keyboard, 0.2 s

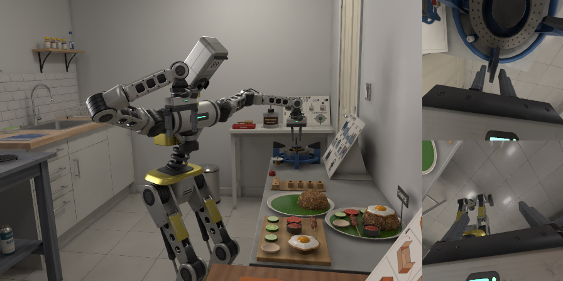R -109 209 1259, 0 100 0, -66 0 -75, 110. L 477 417 2070, 0 100 -1, -98 1 21, 28. Base. Camera 534, -1 19 98, 100 4 0

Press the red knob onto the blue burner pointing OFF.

L> a8 r26 s12
